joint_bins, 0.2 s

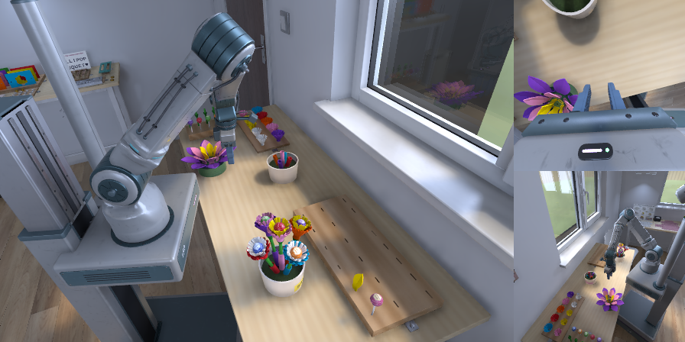R joints 2 45 70 130 -57 50 -78, 278 302 112, -3 0 -100, 9 -100 0, 32. Torso joints 519. Base. Camera 410 -601 704, -4 81 -59, 100 -1 -9

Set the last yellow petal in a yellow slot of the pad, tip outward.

157 115 118 132 137 115 154 73 128 128 128 128
